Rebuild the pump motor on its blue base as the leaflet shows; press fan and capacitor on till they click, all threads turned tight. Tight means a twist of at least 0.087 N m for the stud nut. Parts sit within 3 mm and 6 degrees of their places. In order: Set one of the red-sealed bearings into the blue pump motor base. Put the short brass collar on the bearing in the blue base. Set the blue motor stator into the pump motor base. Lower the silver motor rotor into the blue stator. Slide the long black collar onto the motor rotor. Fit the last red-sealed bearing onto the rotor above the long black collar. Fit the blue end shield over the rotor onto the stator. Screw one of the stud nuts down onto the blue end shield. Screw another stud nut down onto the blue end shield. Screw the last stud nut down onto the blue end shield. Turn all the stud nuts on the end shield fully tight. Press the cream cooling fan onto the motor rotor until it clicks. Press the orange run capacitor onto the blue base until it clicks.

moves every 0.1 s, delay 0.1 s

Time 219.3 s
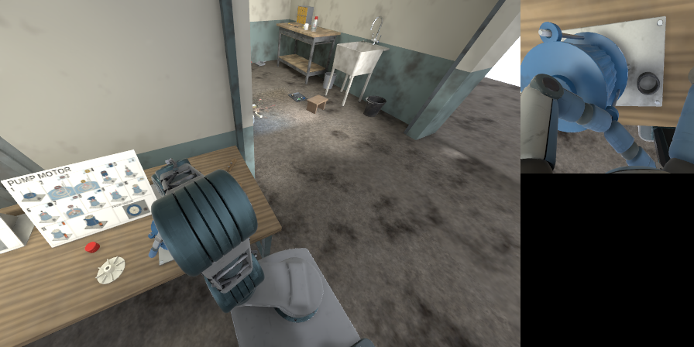C548 R428649322478597502587521454000t500492627i629500633m500509626r375500637e484548275

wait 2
Rt500501500m500499499r499500499
Rt500500501m500500501r501500500
Rt500498500m500502500r500500499
Rt500495500m500505500r499500499
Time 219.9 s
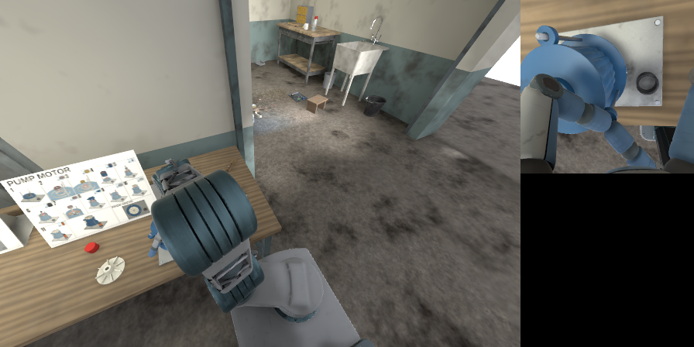C548 R429649322478597502586521454000t500492627i629500633m500509626r376500638e484548275

Rt500495500m500506500
Rm500503500
Rt500498500
Rt500498500i499500501r499500499
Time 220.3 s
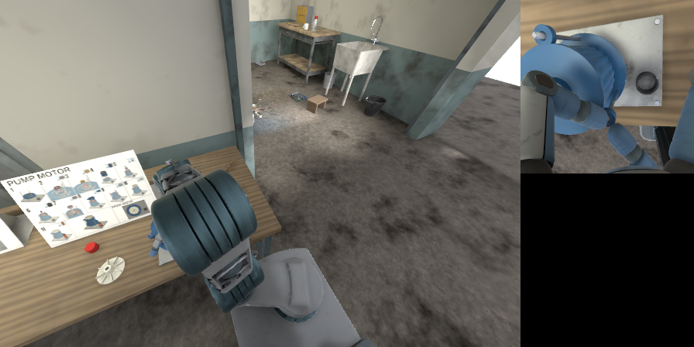C548 R429650322478597502586521454008t500487627i629500633m500514626r377500638e484548275

R500500500503488500500t500498501i497500503m500501501r499500500
R500499500508466499500i496500504r500500501
R500498500511450499500r500500501
R500498501512445499500i498500502m500501501
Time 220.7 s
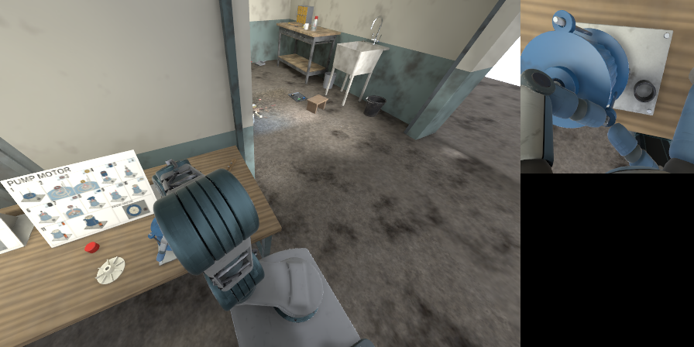C548 R429650322478597502596522484011t500485627i626500636m500515626r376500638e485548275

R500498500513444499500i498500502
R500498500513444499500
R500499500513444499500e503500503
R500500501512444499500
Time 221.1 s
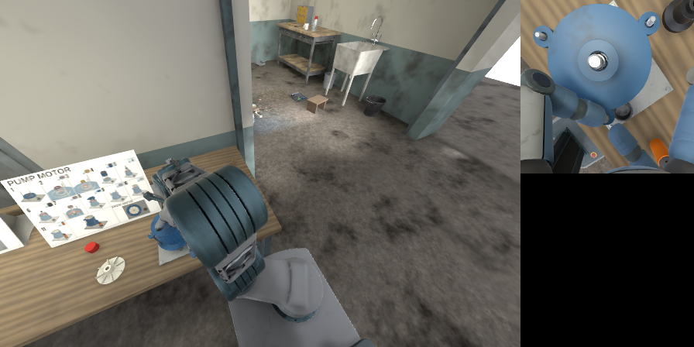C548 R429649322478597502576516563011t500485627i624500638m500515627r376500638e487549277

R500500500513444499500
R501500500513444499500
R500500500513444498500
R500500500513444498500
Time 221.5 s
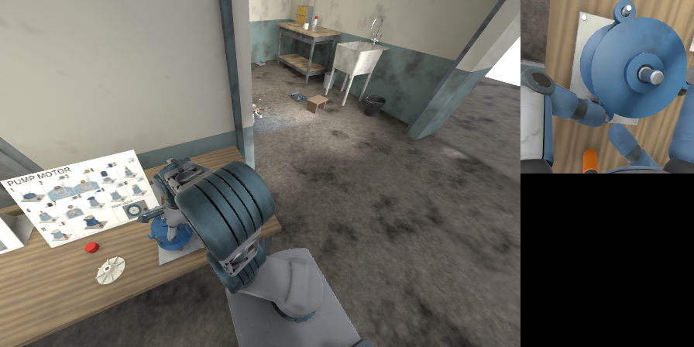C548 R429649322477597502506499600012t500485627i624500638m500515627r376500638e489549279

R500500500513444499500
R501500500512445499500
R500500500512445498500
R500500500513444498500
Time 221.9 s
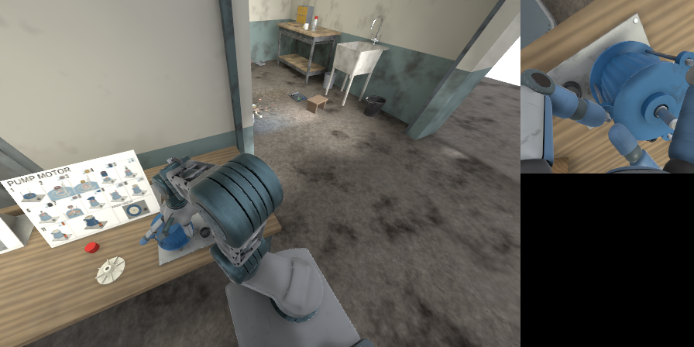C548 R429649322477597502432483571012t500485627i624500638m500515627r376500638e492549282

R500500500513444499500
R501500500513444499500
R500500501513444499500e505500508
R500499500513444499500
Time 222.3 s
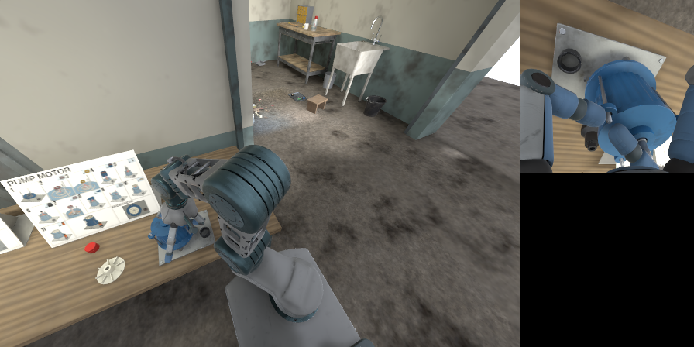C548 R429649322478597502403478494012t500485627i624500638m500515627r376500638e496549287

R500499500512445499500
R500500500513445498500
R500500500513444499500
R500500500513444499500
